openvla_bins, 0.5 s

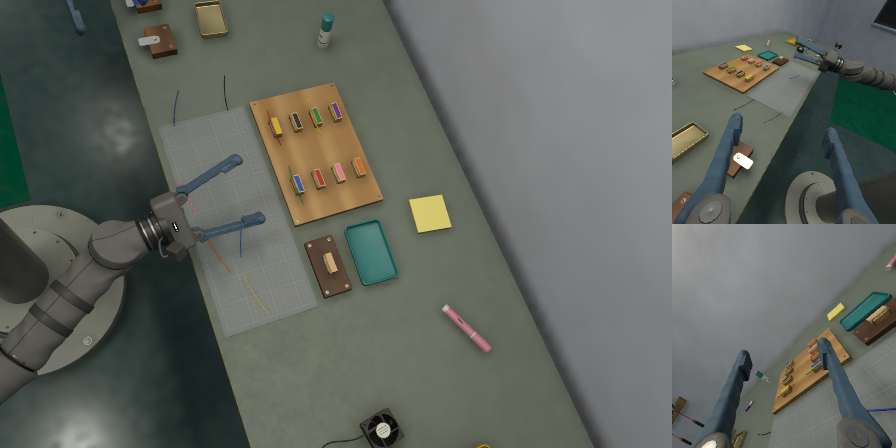R -163 -61 1106, 88 -42 24, 28 85 44, 104. L -434 -410 1185, 50 83 24, -72 56 -41, 124. Camera 1973, 15 -35 -92

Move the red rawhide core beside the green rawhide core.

142 77 170 80 89 126 214 128 128 128 128 128 128 255
